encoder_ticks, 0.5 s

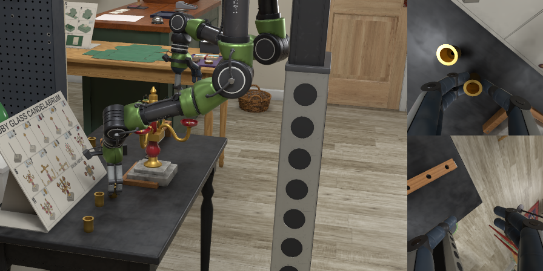R joints 20 -18 121 12 -103 97, 306 -349 961, -22 -42 -88, -35 -81 47, 65, tips 0 -42 146, 12 40 147, -12 40 147. L joints 4 -8 79 42 -59 97, 409 179 772, 0 0 -100, 49 -87 0, 17, tips 0 16 144, 12 -18 146, -12 -17 146. Torso joints 777. Base. Camera -165 1730 1491, 19 -93 -32, -98 -21 3
2277,1846,3422,2185,874,3154,65,0,-42,146,12,40,147,-12,40,147,2091,1952,2951,2531,1379,3151,17,0,16,144,12,-18,146,-12,-17,146,777,0,0,2048

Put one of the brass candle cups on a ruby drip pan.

2277,1847,3422,2185,874,3154,65,0,-42,146,12,41,147,-12,41,147,2023,1905,3202,2432,1259,3340,2,0,2,138,12,-4,141,-12,-4,141,778,0,0,2048
